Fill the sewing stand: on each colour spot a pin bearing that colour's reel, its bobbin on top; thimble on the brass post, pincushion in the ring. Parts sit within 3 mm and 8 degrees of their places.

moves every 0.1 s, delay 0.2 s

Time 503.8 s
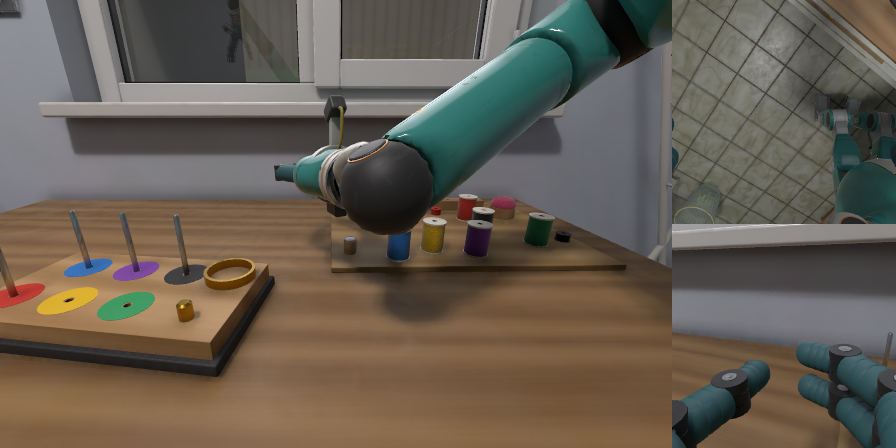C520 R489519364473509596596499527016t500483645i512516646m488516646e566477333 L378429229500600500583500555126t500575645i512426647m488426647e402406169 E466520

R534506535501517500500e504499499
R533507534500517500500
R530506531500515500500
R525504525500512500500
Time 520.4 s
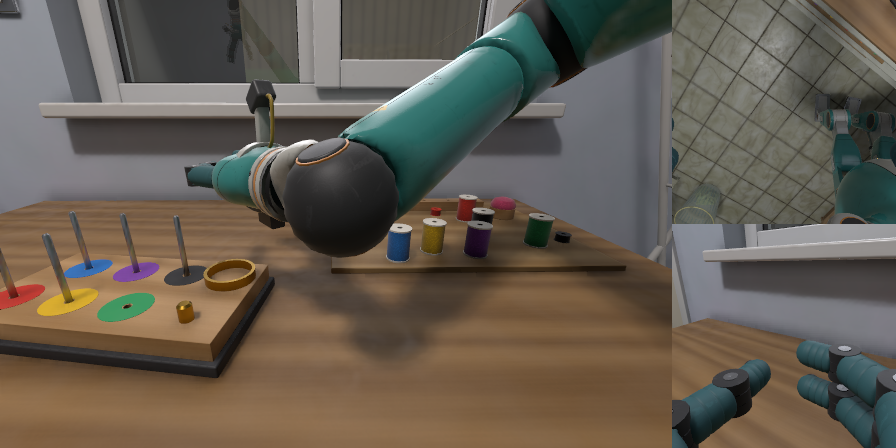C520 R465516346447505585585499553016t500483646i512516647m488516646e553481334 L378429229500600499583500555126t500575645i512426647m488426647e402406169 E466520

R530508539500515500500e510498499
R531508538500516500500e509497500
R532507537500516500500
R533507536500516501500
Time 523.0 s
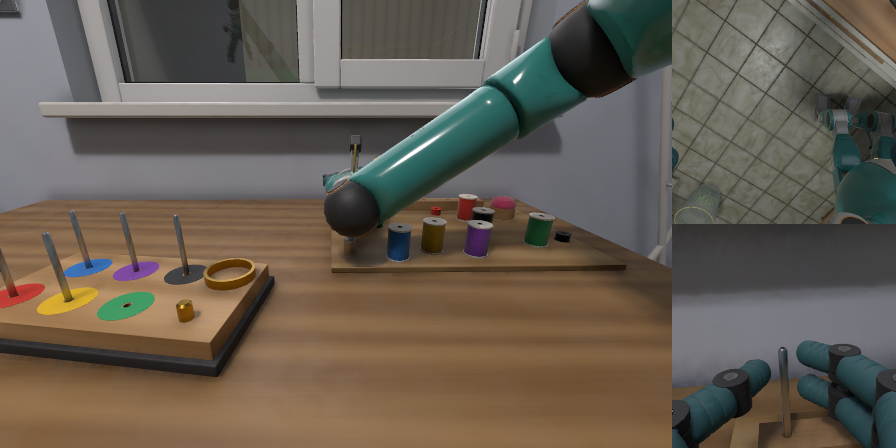C520 R504528395507503600600500493012t500485646i512514647m488514647e562484333 L378429229500600499583500555126t500575645i512426647m488426647e402406169 E466520

Rt500507498i500495498m500495498
Rt500501500i500499500m500498500
Rt500501500i500498500m500499500
Rt500504498i500496499m500497499
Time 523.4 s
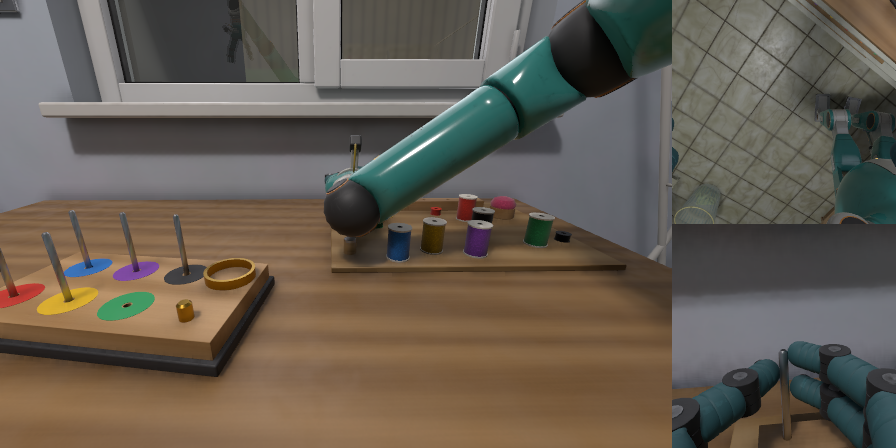C520 R504528396507502600600500493003t500490645i512510646m488510646e562484333 L378429229500600499583500555126t500575645i512426647m488426647e402406169 E466520

R500499500t500507496i500494497m500495497
R500493500t500511494i500491496m500491496
R499486499t500511495i500491496m500491496
R498482496
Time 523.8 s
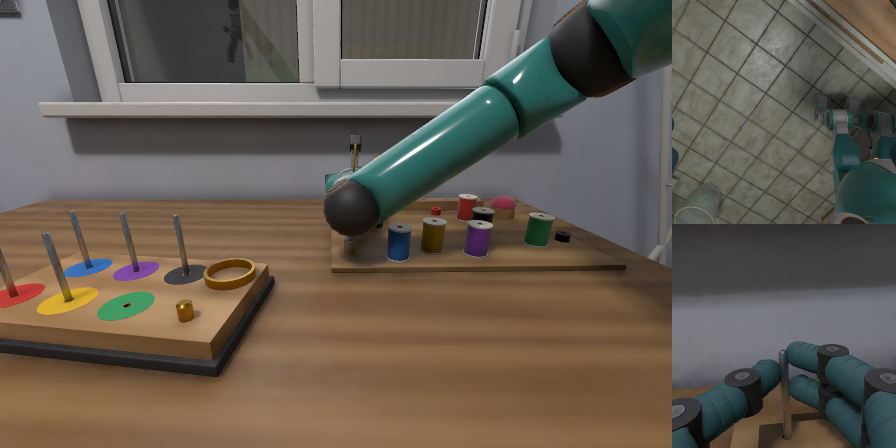C520 R504528396507503600600500493001t500491644i512509646m488509646e562483333 L378429229500600499583500555126t500575645i512426647m488426647e402406169 E466520

R496482490
R488482477e494492502
R481484465e486496503
R478488462500499500500
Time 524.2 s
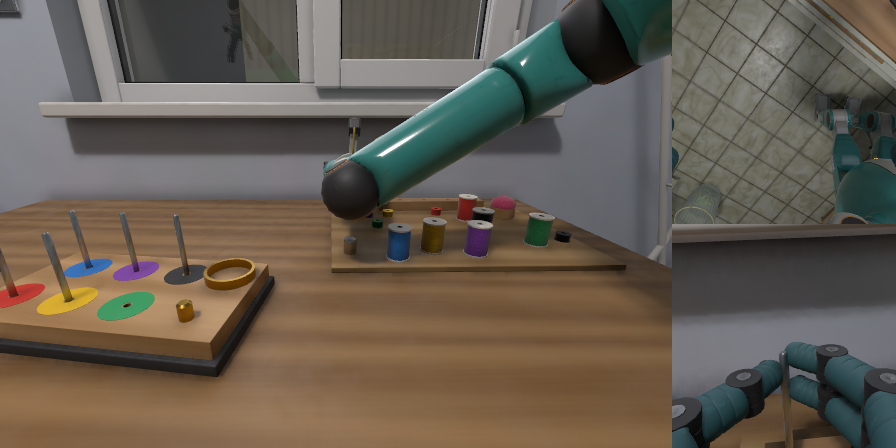C520 R503520392507503600600500493000t500492644i512508646m488509646e562479333 L378429229500600499583500555126t500575645i512426647m488426647e402406169 E466520

R480493465500496500500
R485495474500492500500
R490497482500488500500
R492498484500485500500
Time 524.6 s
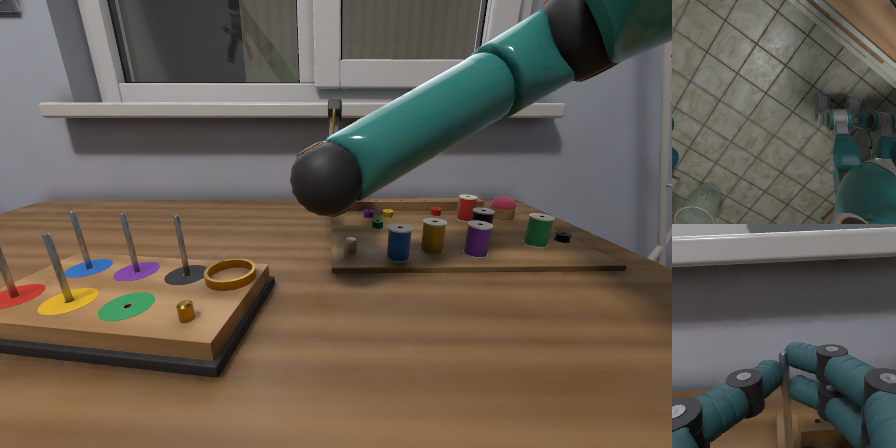C520 R494516377502503600600500498000t500492644i512508646m488509646e558480334 L378429229500600499583500555126t500575645i512426647m488426647e402406169 E466520

R490499482500482500500
R489499479500481500500
R488500477500481500500
R486500474500481500500
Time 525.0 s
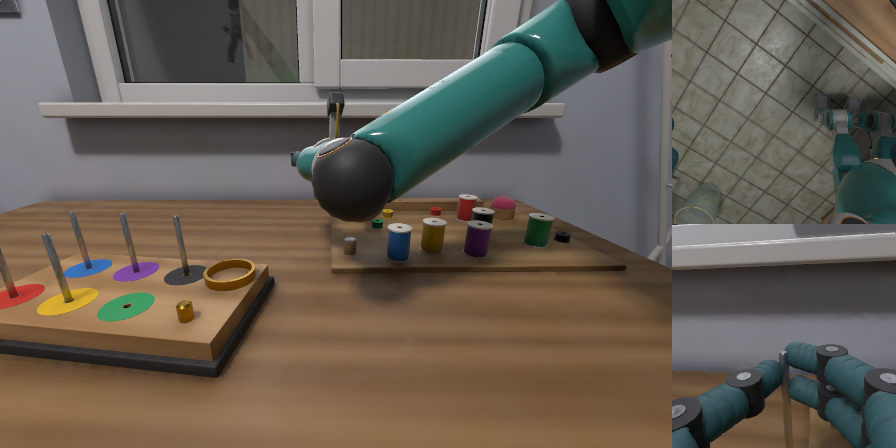C520 R489515369478503598598500522000t500492644i512508646m488509646e565476333 L378429229500600499583500555126t500575645i512426647m488426647e402406169 E466520

R485500472500482500500
R485500469500482500500
R485500467500481500500
R485501465500481500500e506496499
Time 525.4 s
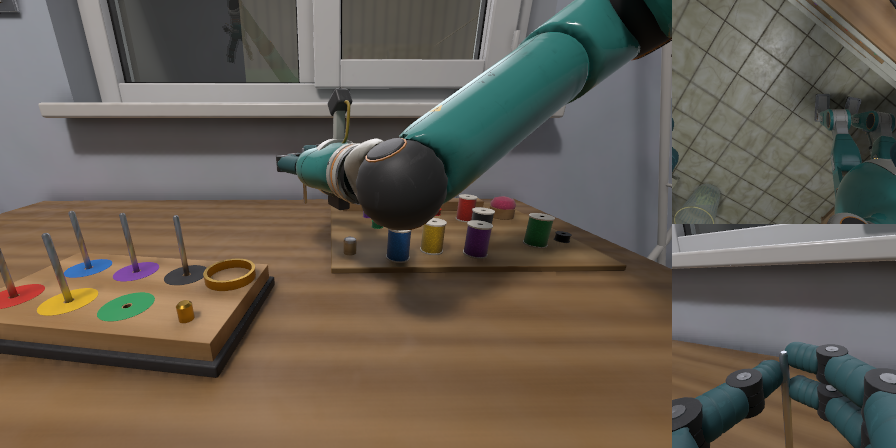C520 R482515357453503588588500547000t500492644i512508646m488509646e569475332 L378429229500600499583500555126t500575645i512426647m488426647e402406169 E466520

R486501465500481501500e504496499
R486500465500481501500
R487500466500481500500
R489501468500481499500
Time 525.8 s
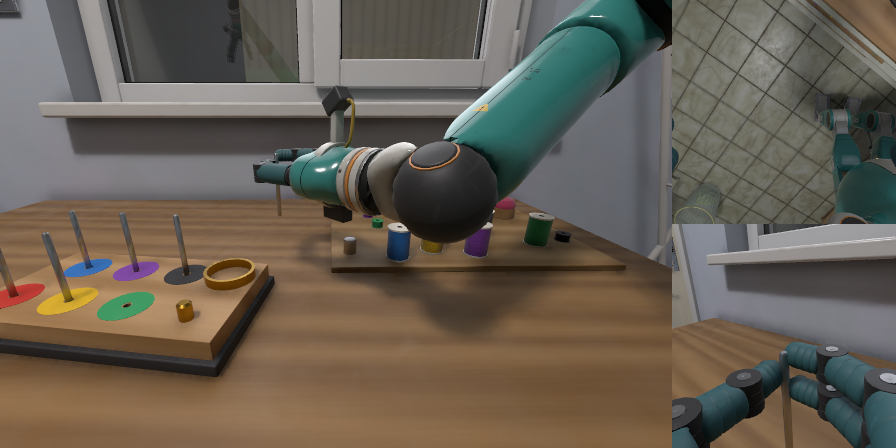C520 R475515342430503571571501570000t500492644i512508646m488509646e571473331 L378429229500600499583500555126t500575645i512426647m488426647e402406169 E466520

R490501472501481500500
R491501475500481500500
R493502478500481500500
R493501481500481500500
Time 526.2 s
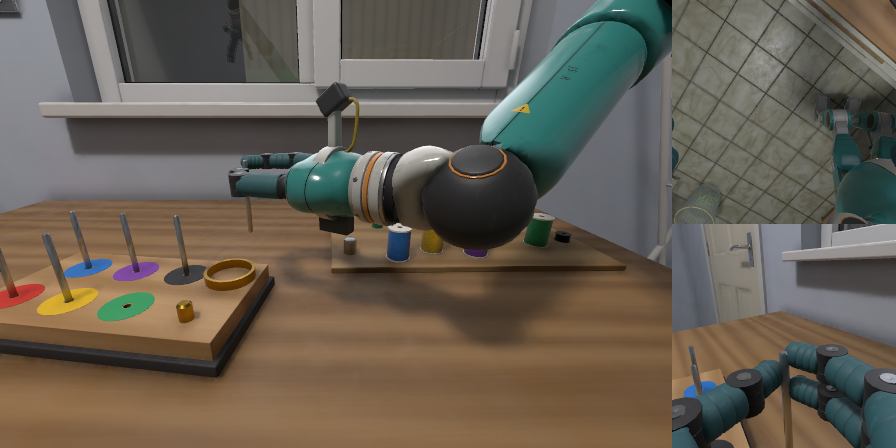C520 R470515328413503549549500587000t500492644i512508646m488509646e575472330 L378429229500600499583500555126t500575645i512426647m488426647e402406169 E466520

R493501484500482500500
R493501485500485500500
R492502483500489500500e494499502
R484505474500494500500e479509508
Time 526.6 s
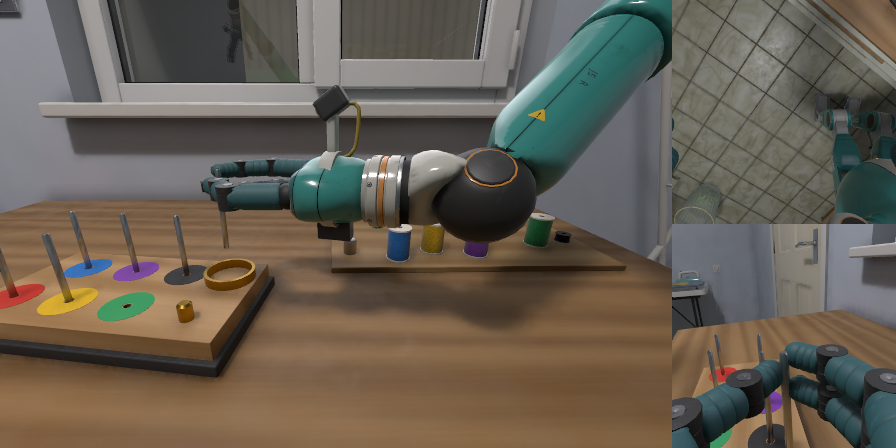C520 R466516319403503524524500597000t500492644i512508646m488509646e578469329 L378429229500600499583500555126t500575645i512426647m488426647e402406169 E466520

R476508466500497500500e466521510
R474509473e465522509
R477509486
R487506494
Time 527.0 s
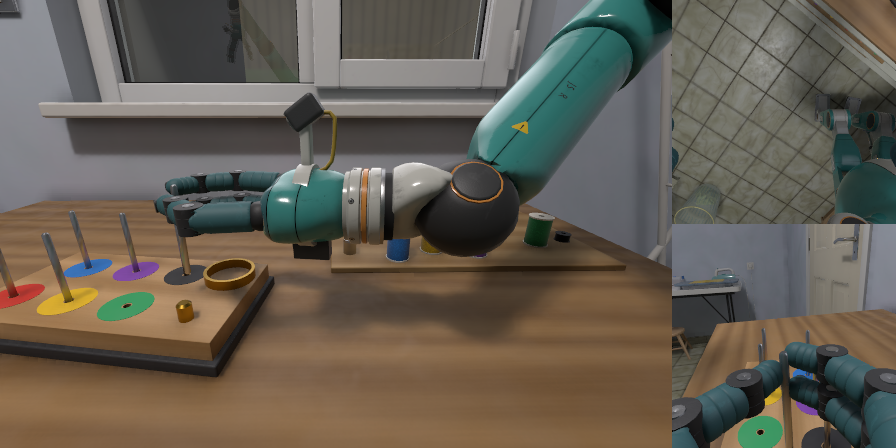C520 R458518307401502515515500599000t500492644i512508646m488509646e566476333 L378429229500600499583500555126t500575645i512426647m488426647e402406169 E466520

R496502498
hold
hold
R494502501
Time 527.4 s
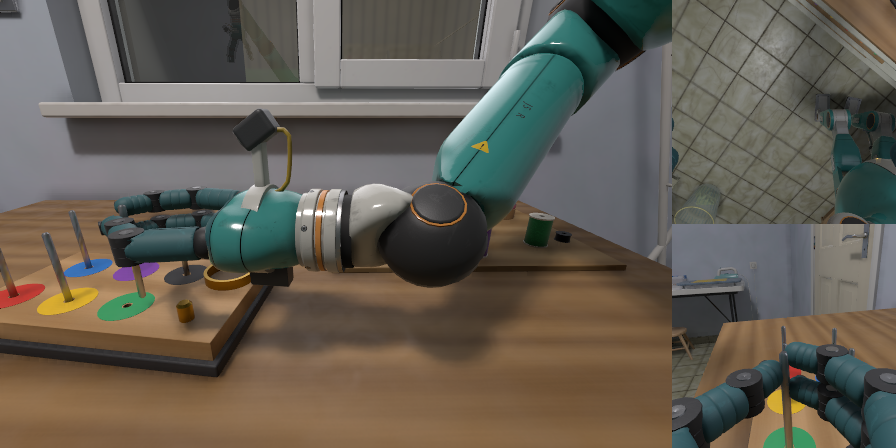C520 R454520305401503516516500599000t500492644i512508646m488509646e562479333 L378429229500600499583500555126t500575645i512426647m488426647e402406169 E466520

R488505502
R489505502
R493505501
R496505500
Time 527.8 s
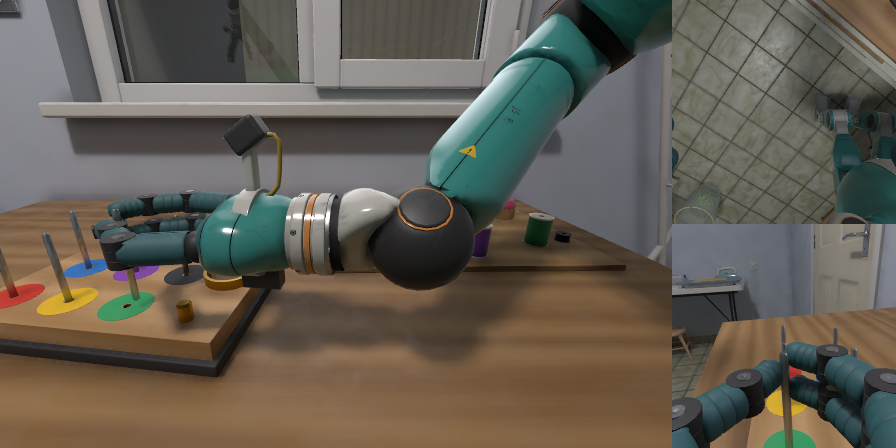C520 R450522305401503516516500599000t500492644i512508646m488509646e558480334 L378429229500600499583500555126t500575645i512426647m488426647e402406169 E466520

R497504500
R498503500
R500503500i500491496m500491496
R501502500
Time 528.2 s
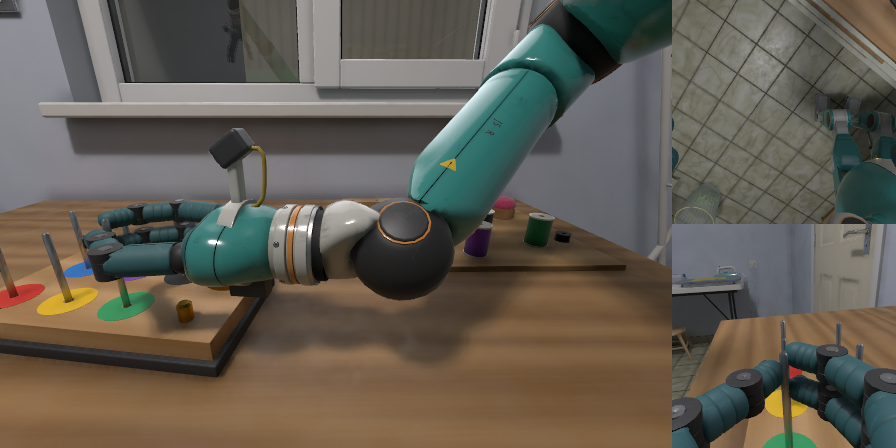C520 R448524306401503516516500599000t500492644i512508646m488509646e557482334 L378429229500600499583500555126t500575645i512426647m488426647e402406169 E466520

hold
hold
R500506500500500499500
R500510500t500507497i500493497m500493497
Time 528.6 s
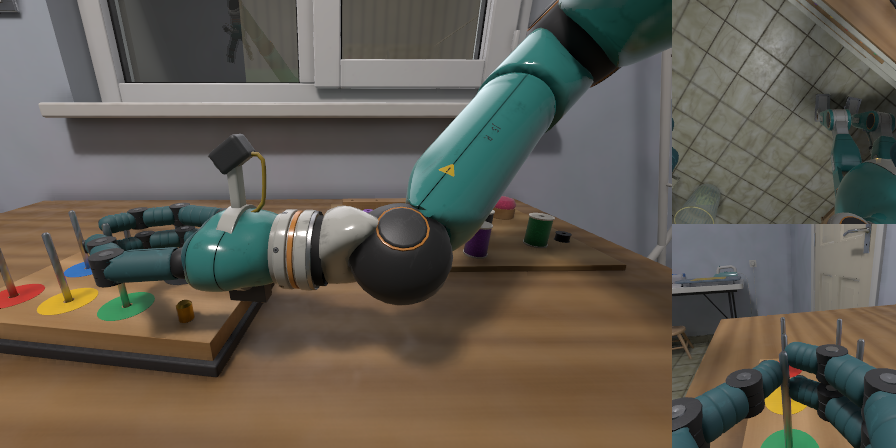C520 R449524305401503516516500599000t500492644i512508646m488509645e557482334 L378429229500600499583500555126t500575645i512426647m488426647e402406169 E466520

R500508500t500502499i500498499m500498499
R500504500499500500500t500499500i500501500m500501500
Rt500498500i500502500m500502500
Rt500497500i500503500m500503500
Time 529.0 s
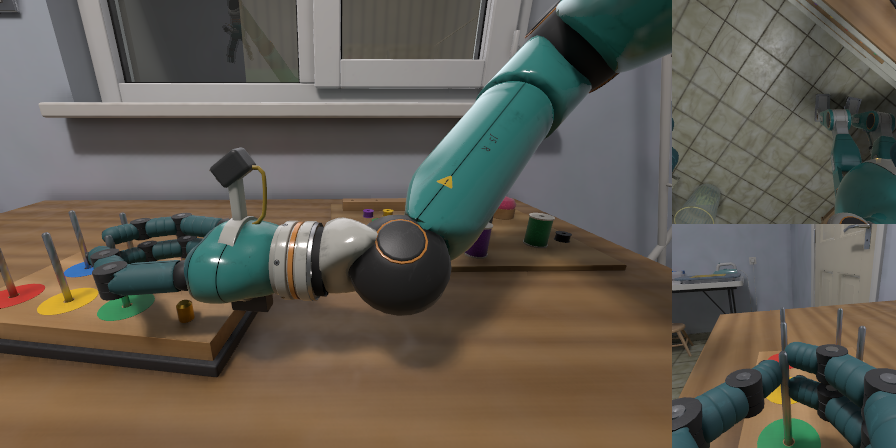C520 R449527306401503516516500599002t500491644i512509646m488509646e556484333 L378429229500600499583500555126t500575645i512426647m488426647e402406169 E466520

Rt500497500i500504500m500504500
Rt500497500m500503500
R502498500t500497500i500503500
R511488499t500497501i500503501m500502501
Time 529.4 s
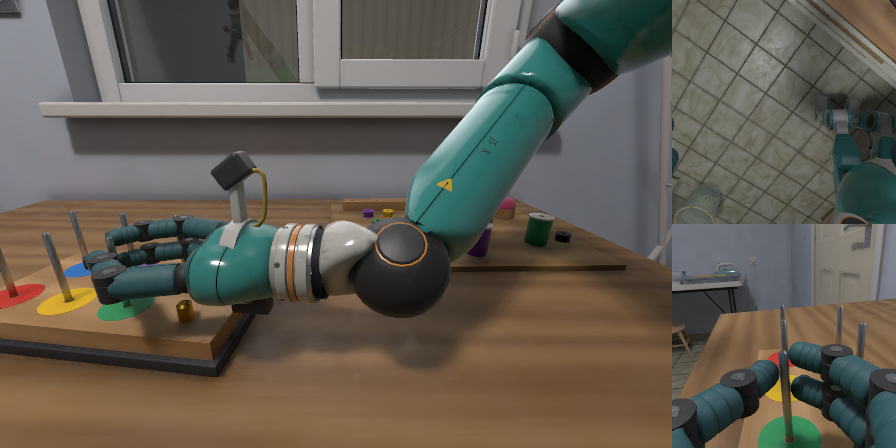C520 R449528305401504516516501599008t500487645i512512646m488513646e556484333 L378429229500600499583500555126t500575645i512426647m488426647e402406169 E466520

R519477499t500494501i500505501m500505501
R519475506499502501500t500487501i500513501m500513501e523477500
R515478517497504502500t500488500i500512500e520479498
R507484532494507504500m500509500e516487497
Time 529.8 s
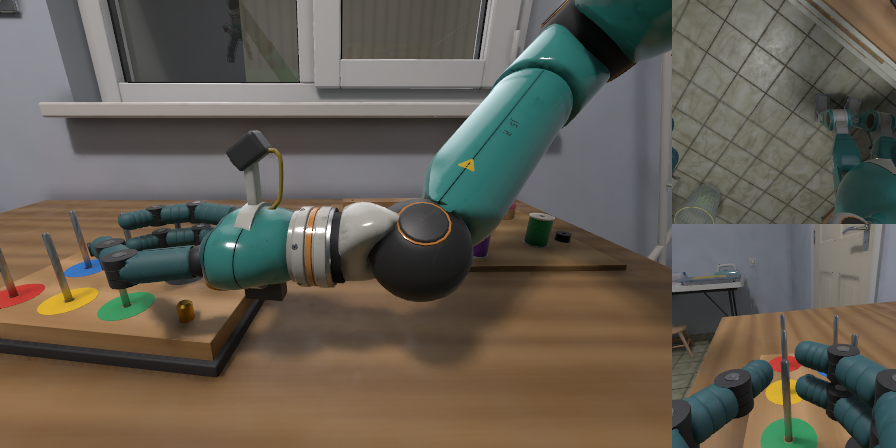C520 R454521305401504516516501599017t500482645i512517647m488516646e564477333 L378429229500600499583500555126t500575645i512426647m488426647e402406169 E466520

R501488545492510506500e511492498
R499490551491511507500e506495498
R499490552490511508500e505495499
R501491552489512508500e503497499
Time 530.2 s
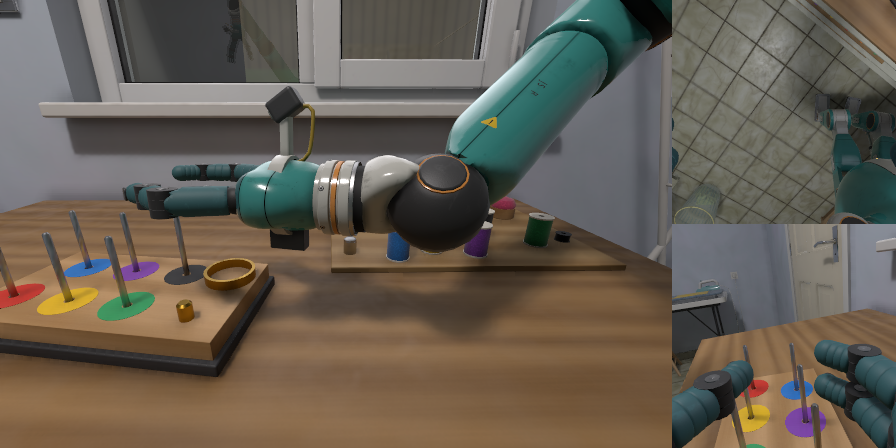C520 R457514321404499528527512595038t500472645i512527647m488527647e569473332 L378429229500600499583500555126t500575645i512426647m488426647e402406169 E466520

R501491551489512508500e502498500
R502490550489511508500e501497500
R503490549488511508500
R503490546488511508500
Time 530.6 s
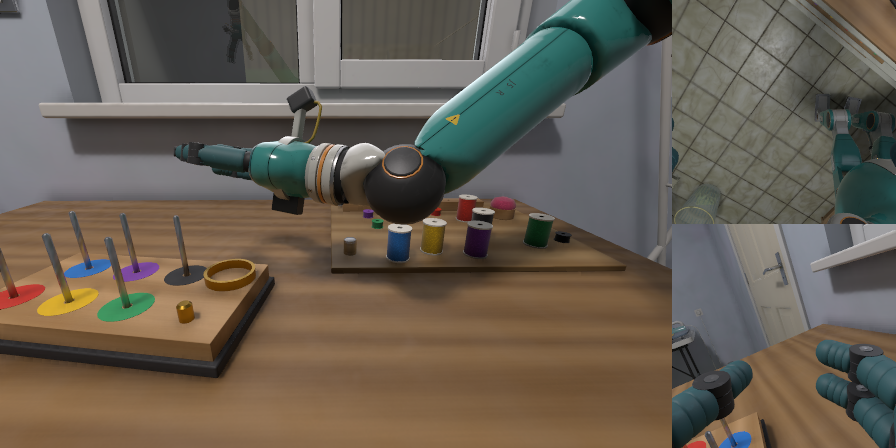C520 R457510344410494544540531586039t500472645i512527647m488527647e570472332 L378429229500600499583500555126t500575645i512426647m488426647e402406169 E466520

R504491543487511508500
R505491540487511508500
R505491537487511508500
R506492534487510508500
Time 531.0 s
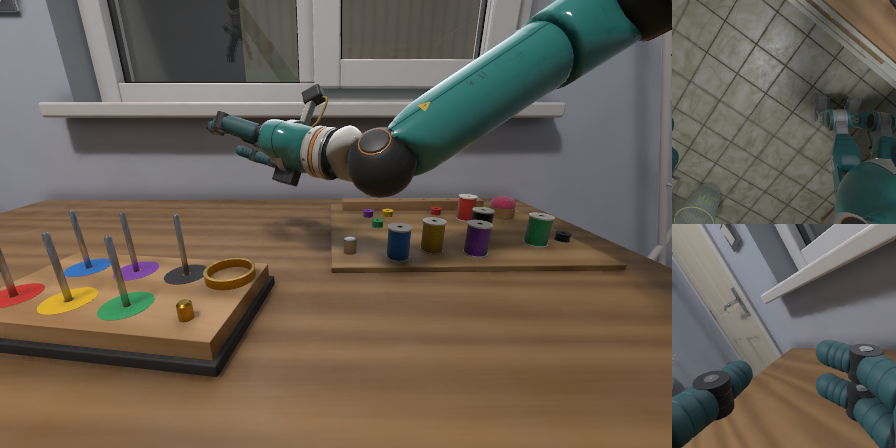C520 R459506364419493559547552571039t500472645i512527647m488527647e570470332 L378429229500600499583500555126t500575645i512426647m488426647e402406169 E466520

R506493531487510508500
R507493527486510507500
R507493523486509507500e497489501
R508494520486509507500e500490500
